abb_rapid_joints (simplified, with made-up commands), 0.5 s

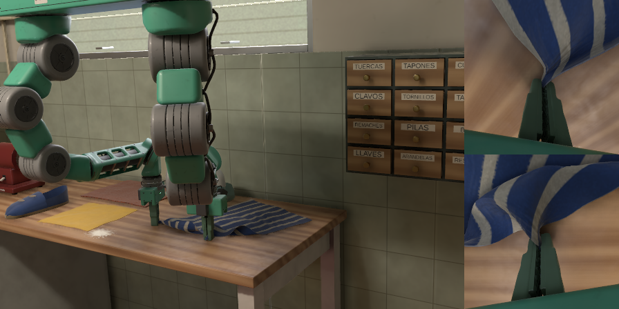R joints -37 -27 50 67 145 110 162, 318 8 -5, 0 0 -100, 34 -94 0, 3. L joints 2 -45 56 77 146 107 84, 328 246 -5, 0 0 -100, -87 -50 0, 3. Torso joints 450. Base. Camera -844 -1056 579, 76 62 -20, 63 -78 -5
T_ROB_R: MoveAbsJ [-37.4,-26.8,49.9,67.1,144.6,110.0,162.2], v10, fine, tool0;
T_ROB_R: g_MoveTo 2.6;
T_ROB_L: MoveAbsJ [1.6,-44.8,55.8,77.4,145.7,107.2,84.0], v10, fine, tool0;
T_ROB_L: g_MoveTo 3.4;
Set_torso [449.8];
Set_base [0.0,0.0,0.0];

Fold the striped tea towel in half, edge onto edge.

T_ROB_R: MoveAbsJ [-37.4,-26.1,48.2,69.3,143.7,111.7,161.3], v40, fine, tool0;
T_ROB_R: g_MoveTo 0.4;
T_ROB_L: MoveAbsJ [1.6,-46.4,58.4,76.4,145.6,107.4,83.9], v40, fine, tool0;
T_ROB_L: g_MoveTo 6.2;
Set_torso [462.7];
Set_base [-0.1,0.0,0.0];
